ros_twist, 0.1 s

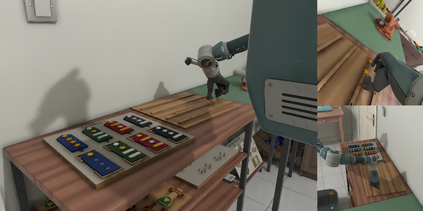R 540 -470 878, 0 1 -100, 5 -100 -1, 19, tips 17 23 106, 17 71 108, 7 44 74, -10 40 66, -21 39 59. Base. Camera -37 399 1175, 70 -65 -30, -68 -73 -1

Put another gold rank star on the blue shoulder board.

twist: {linear: {x: 0.000, y: -0.004, z: -0.002}, angular: {x: -0.04, y: 0.05, z: 0.01}}
gripper: {position: 0.020}
thumb: {thumb_x: 0.000, thumb_y: 0.000, thumb_z: 0.000}
index: {index_x: 0.000, index_y: 0.000, index_z: 0.000}
middle: {middle_x: 0.000, middle_y: 0.000, middle_z: 0.000}
ring: {ring_x: 0.000, ring_y: 0.000, ring_z: 0.000}
little: {little_x: 0.000, little_y: 0.000, little_z: 0.000}
cmd_vel: {linear: {x: 0.000, y: 0.000}, angular: {z: 0.00}}
